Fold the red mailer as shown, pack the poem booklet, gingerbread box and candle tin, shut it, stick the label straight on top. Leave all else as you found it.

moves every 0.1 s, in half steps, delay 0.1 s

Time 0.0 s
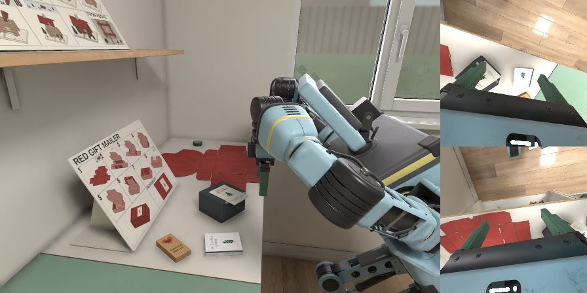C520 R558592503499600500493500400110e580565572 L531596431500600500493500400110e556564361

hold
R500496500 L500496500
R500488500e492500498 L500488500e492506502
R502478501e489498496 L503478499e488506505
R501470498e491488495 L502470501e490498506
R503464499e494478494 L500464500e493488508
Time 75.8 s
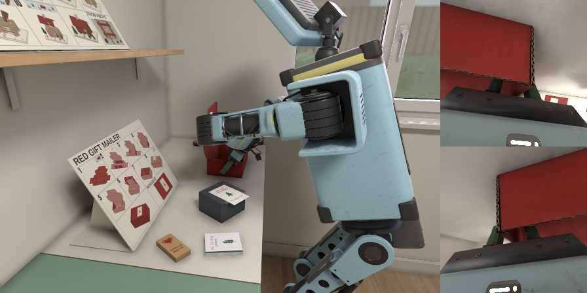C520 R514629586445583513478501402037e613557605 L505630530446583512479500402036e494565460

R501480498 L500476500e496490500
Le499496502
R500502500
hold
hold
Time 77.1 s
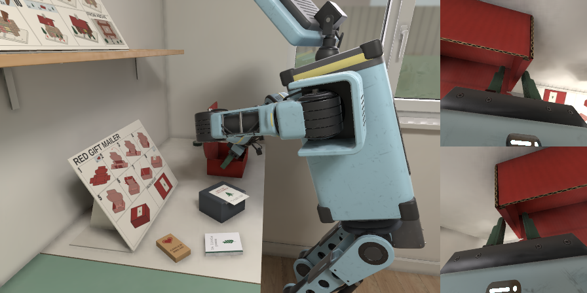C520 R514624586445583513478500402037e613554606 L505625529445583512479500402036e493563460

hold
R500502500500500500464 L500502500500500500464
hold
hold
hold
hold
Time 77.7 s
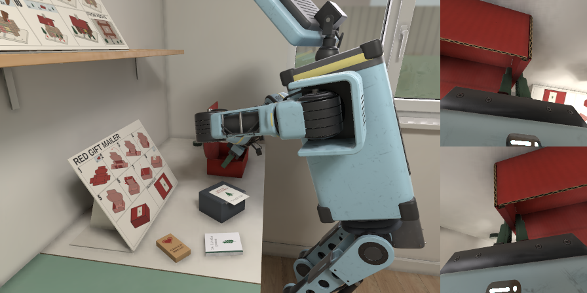C520 R514624586445583513478501402010e613554606 L505625529445583512479500402009e493563460

hold
R500500496 L500500496
R501500475500504500500 L495500476500504500500
R501500450500508500500 L488500456500508500500
R501500438501510498500 L486500444500510500500
R502500437500510500500 L486500444500510500500
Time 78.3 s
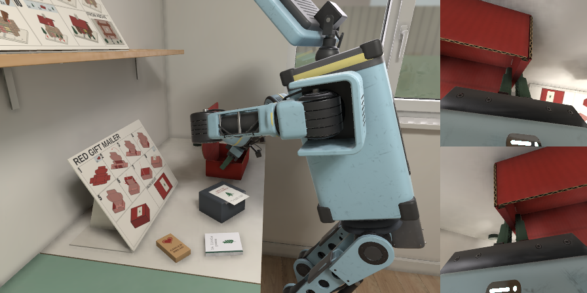C520 R515624579446583515475501403009e611556605 L503625523446583514476500403009e490562455

R503500439500510500500 L488500445500512500500
R501500438498508499500e459514490 L488500445500512500500
R501502438498508499500e456514488 L488500445500510500500
R499500442500508500500e458516485 L489500447500510500500
R500500456500506500500e469514486 L491500460
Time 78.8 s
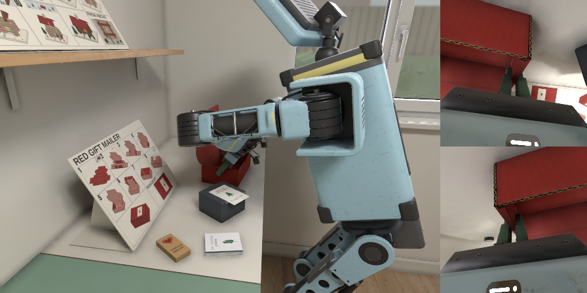C520 R515624562447583519467501406009e602560603 L499625508447583518468500405009e482560441

R499500474 L495500476
R502504489 L499500490
R499502497500500500523 L499500497498502499523
R500500500 L500500500
hold
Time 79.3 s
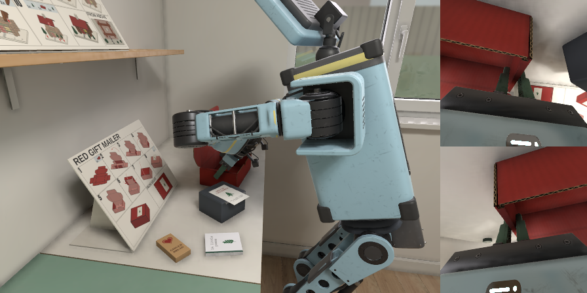C520 R515624557447582520465501406019e597562601 L498625503448583519466500406026e480558435

hold
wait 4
R499498502
hold
hold
hold
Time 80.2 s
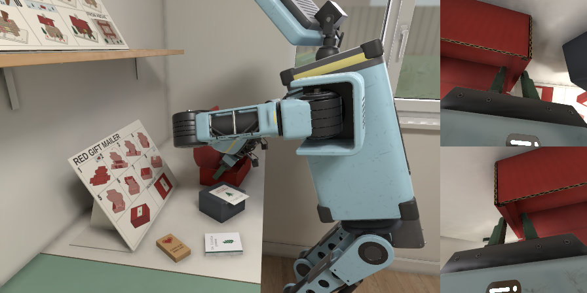C520 R515624558447583520465501406032e597562601 L498625503448583519465500406032e480558435

R500454500 L500452500
R500412507500502500508 L498410496500498500510
R508416542498508499500e528448519 L486408469500492496500
R516454581499514497514e552458521 L472438437500484488511
R510484603499516497500e560474516 L456466421501480487500
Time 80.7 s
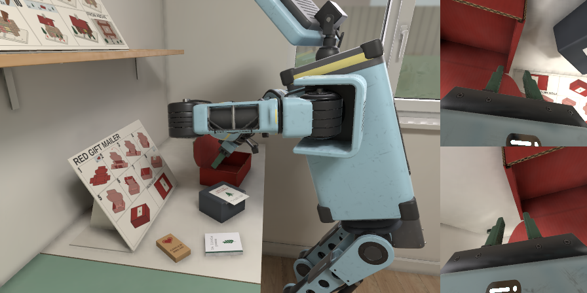C520 R517610564449583522461500408047e600555603 L496609498449584517469501405049e478550431

R500504608499518497509e550488510 L449488417498480487510
R492522609498518496500e534496506 L449500413498480487500
R486528605498518499508e517500503 L451500409498480487510
R468528599498518499500 L455498407498480487500
R450526591499516497508 L457496406498480487509
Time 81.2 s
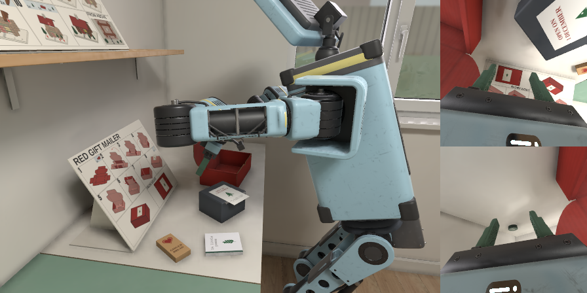C520 R515613592454584528447500415066e611552606 L483606476457590508487503401071e476546404

R429520579501516498500 L459496407501480487500
R416514569501518498508 L460498405499480486510
R415508571499518497500e416506477 L466500404498482487500
R421504577499518497509e417502472 L470502404498482487510
R430502582500516500500e423502469 L478506406500482488500
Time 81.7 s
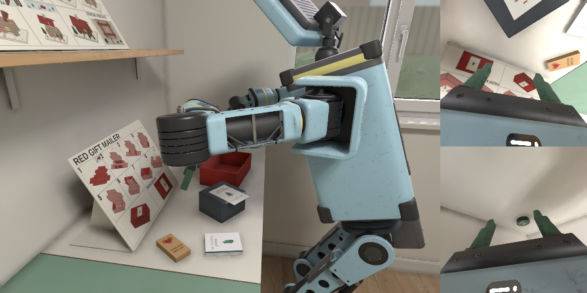C520 R496617613462586534434500425088e595554602 L473606450468595501505503400097e484544376

R438500580500514500500 L482508407500480488510
R461498556500510500500 L488514405498480487500
R485500521 L491516404498482487500
L497512433498488492500
L502504473
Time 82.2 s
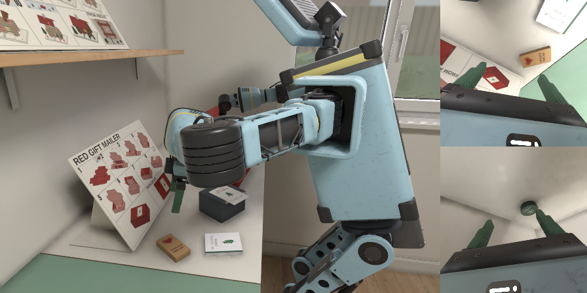C520 R485618627465587536428500431091e580555596 L468609425479598496522500403110e498544355

hold
R497502501 L499500502500500500500
hold
hold
B501497508
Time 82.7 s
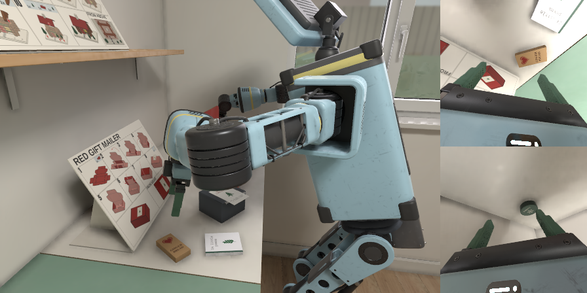C520 R485617627465586536428500431091e580555596 L468609424480598495523500403110e500544353

B504491524
B507484542
B508481550
B507482547
B505487534
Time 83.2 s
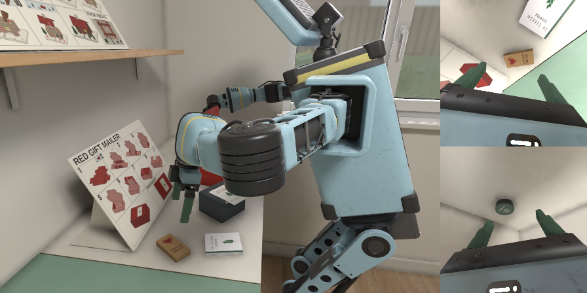C520 R467618619461586532437500422091e567555599 L475609416480598493535500406110e513544349

B502494516
L499502497
hold
hold
hold
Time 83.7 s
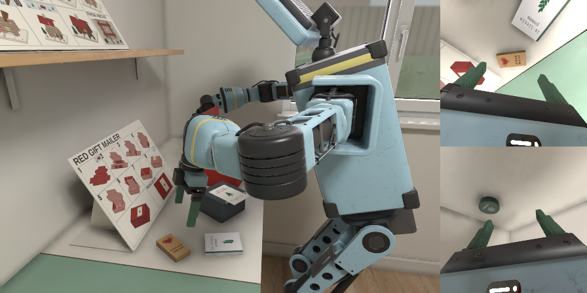C520 R460617615460586530440500420091e559555600 L477609412481598492539500408110e520544348

hold
R513514529
R529530558
R536538574
R531534566
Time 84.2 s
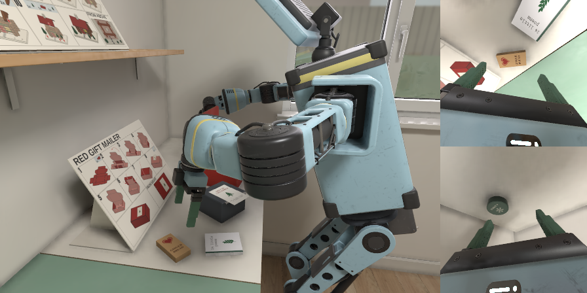C520 R464622623460586530440500420091e561557602 L477609413481598492539500408110e520544348

R521520540
R508506514
hold
hold
hold
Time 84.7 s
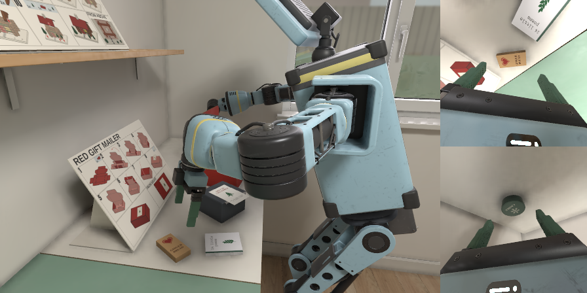C520 R468625630460586530440500420091e565559603 L477609413481598492539500408110e520544348

hold
hold
hold
R498500499 L500498500
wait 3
R491522504
R483544509
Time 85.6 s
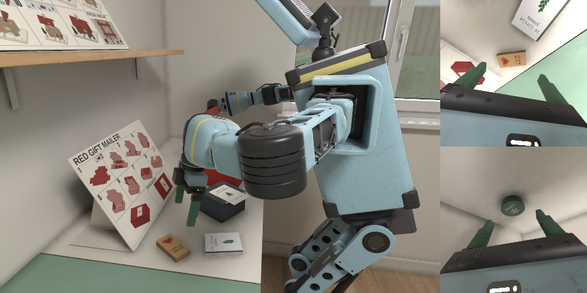C520 R467625630460586530440500420091e564559603 L477609413481598492539500408110e520544348

R487548506 L498502499
R494530503
R499514502500500500500
hold
hold
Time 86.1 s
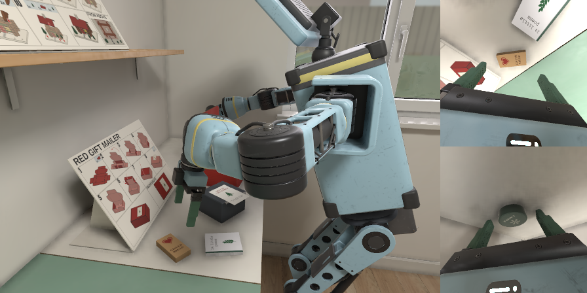C520 R465634632460587530440500420091e559564598 L477609412481598492539500408110e520544348

R500500500500500500460
R500500500500500500460
R500500500500500500460
hold
hold
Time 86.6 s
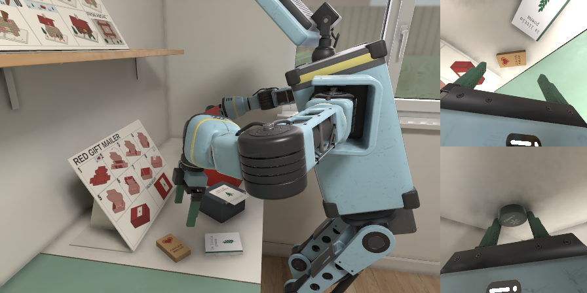C520 R465634632460587530440500420054e559564598 L477609412481598492539500408110e520544348

hold
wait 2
R499462497499486497500
R498424492499472495500e519456527
R499408478499468495500e520448530
R499418462497468494500
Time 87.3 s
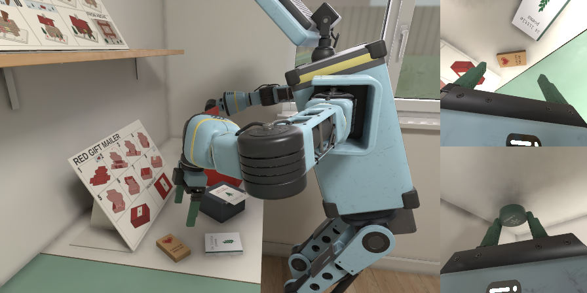C520 R465624630458588524451501413054e561560601 L477609413481598492539500408110e520544348

R495430444497466494500
R494442430499466495500
R493458420499468495500
R494466415496468495500
R494470411496466495500e490484497
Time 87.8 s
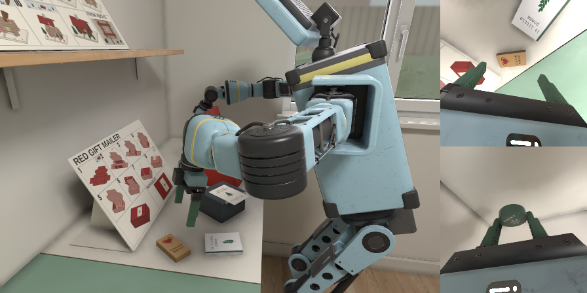C520 R464608613458590510480501402054e564552605 L477609412481598492539500408110e520544348

R494472418499470495500
R497482450498482496500
R499496481498492499500
hold
R499500502500500500500
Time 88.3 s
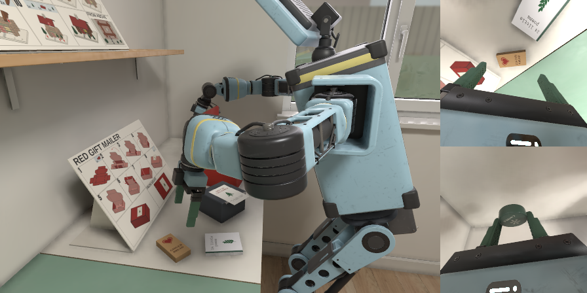C520 R463603599459591501498500400054e563550604 L477609412481598492539500408110e520544348

R500500500
B499500499
B492502491
B479506477
B464511460
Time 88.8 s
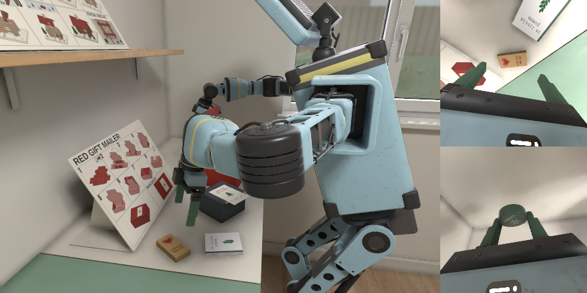C520 R466604601460592501496500400054e565550603 L477609414481598492537500407110e520544348

B453514448
R506492497 B446517440
B444518438
B447517440
B455514448
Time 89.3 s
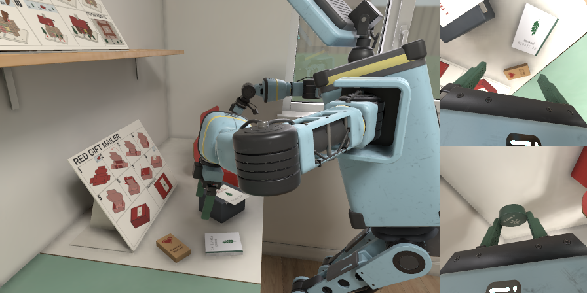C520 R517603607460591510476500403054e610550592 L490609422479598496518500402110e518544349

B466510461
B480506477
hold
hold
hold
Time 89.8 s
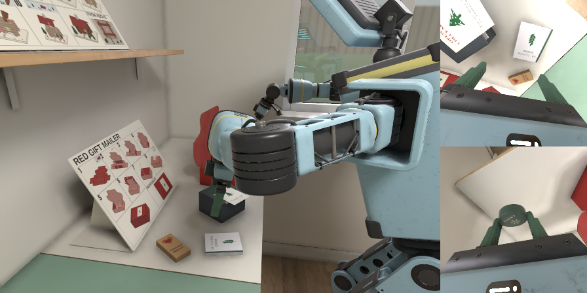C520 R542603607461591514466500406054e638550580 L496609425479598499508500400110e517544350

hold
hold
hold
hold
hold
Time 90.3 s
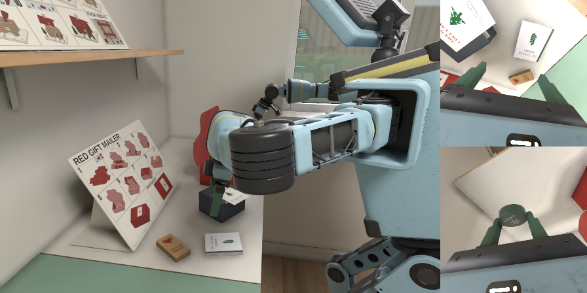C520 R541603607462591514466500406054e637550580 L496609425479598498508500400110e517544350

hold
hold
L519534483
L537568468
L546582460
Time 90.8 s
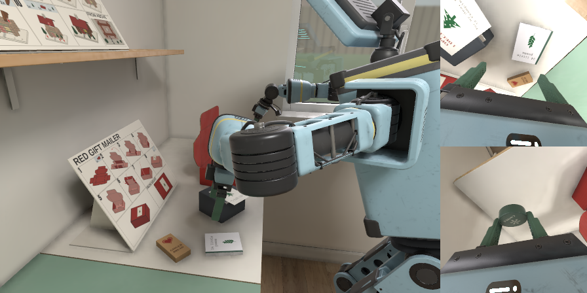C520 R541603607462591513466500406054e638550580 L499614423479598498508500400110e517544350

L543574462
L527546477
L511516493
hold
hold
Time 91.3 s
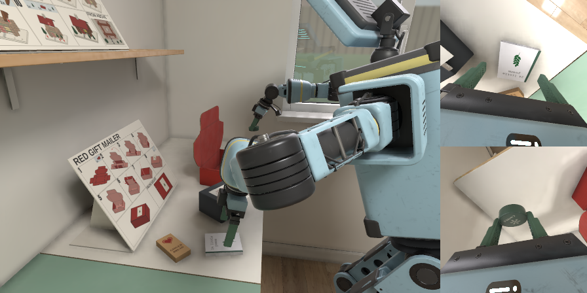C520 R541603607462591514466500406054e638550580 L506626417479598499508500400110e521547345

hold
L497524494
L496546491500498500500
L500546493
L499532497
L501516498
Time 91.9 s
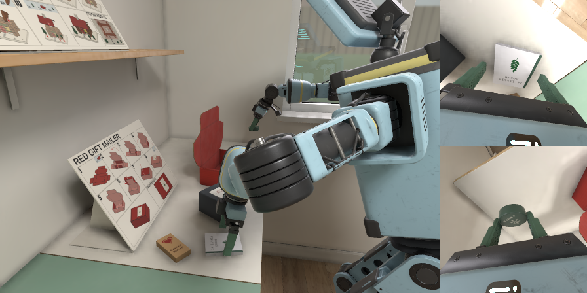C520 R541603607462591514466500406054e638550580 L505633416479598498509500400110e520548346

hold
hold
L500500500500500500462
hold
hold
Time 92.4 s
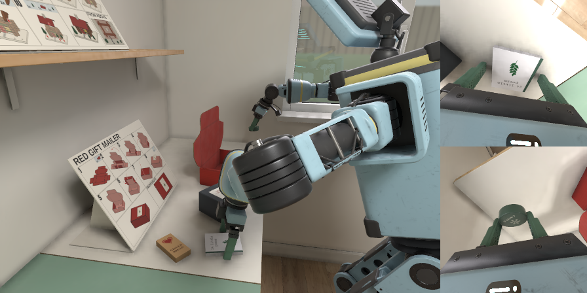C520 R541603607462591514466500406054e638550580 L505636416479598498509500400105e520549347

hold
hold
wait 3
L498452503500504500500
L493406508500508500500
L482390519500510500500
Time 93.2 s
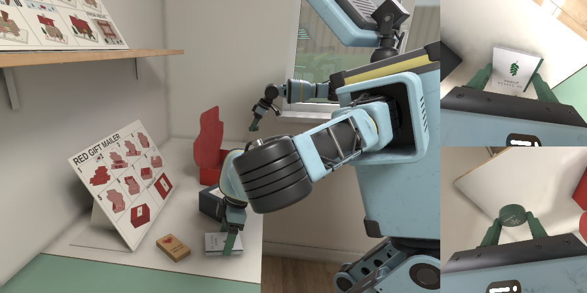C520 R541604607462591513466500406054e638550580 L505632416479598499508500400084e521548346

L469402533498510499500
L449422552498510499500
L437442570500512500500e453488558
L443458587500512500500
L457466598501510503500
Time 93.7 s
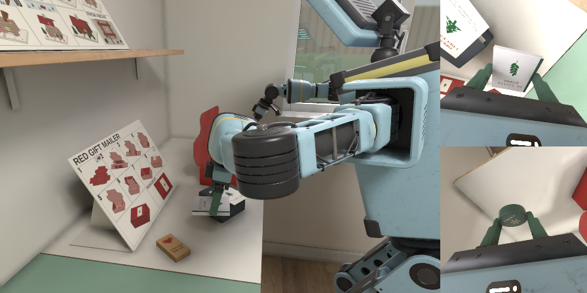C520 R541603607462591514466500406054e638550580 L495609427480598500498500400084e517544351

L481478605500510500500
L500484611500510500500
L518490612502510501500e460496604
L528494611502510501500
L530494608502510501500
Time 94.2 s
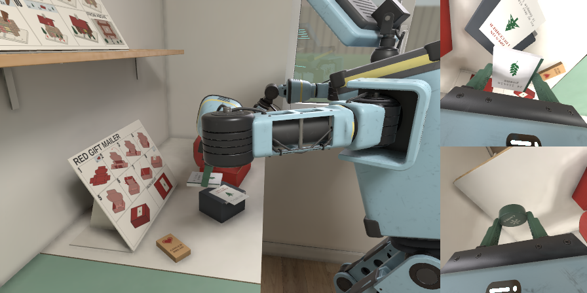C520 R541603607462591514466500406054e637550580 L492603455480598502488500401084e503543377

L532494609500510500500
L532496609500512500500
L528498611502512501500
L524504611502510501500
L519512611500510500500e514502607
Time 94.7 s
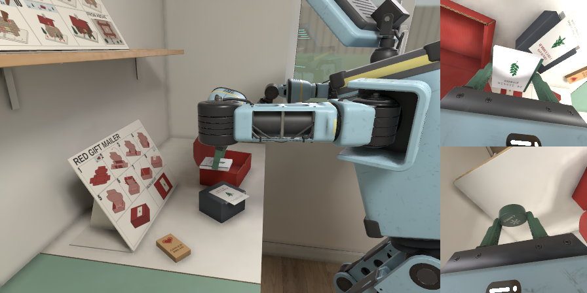C520 R541603607462591514466500406054e638550580 L500602484480598504478500402084e500544405

L513520609500510500500
L507526608502512501500
L503534606502512501500
L498536598502510501500
L497524561
